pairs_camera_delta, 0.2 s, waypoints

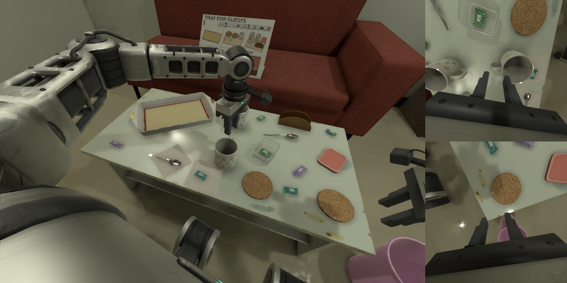R 395 158 368, -8 64 76, 48 -65 59, 37. L 62 -46 541, 1 67 75, -62 59 -52, 32. Base. Head 28 48. Camera 501, 0 -67 -74

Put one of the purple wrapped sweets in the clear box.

R: position x=-30 y=-36 z=+47 rotation rx=+0.1 ry=-12.2 rz=-15.9 | L: position x=-70 y=-3 z=+6 rotation rx=-0.3 ry=-1.4 rz=-1.1 | base forward=+0 left=+0 turn_left=+0.0 | head pan=-0.1 tilt=+0.0
